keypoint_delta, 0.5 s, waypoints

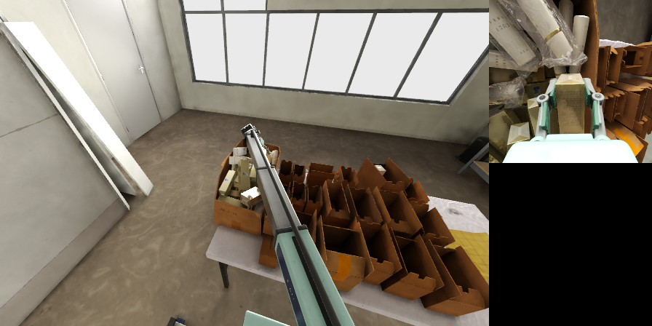R 144 738 991, 53 84 13, 84 -50 -20, 42. Base. Camera 974, 0 64 77, 100 0 0

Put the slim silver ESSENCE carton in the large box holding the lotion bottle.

R480530502543481490516479497 B500501500
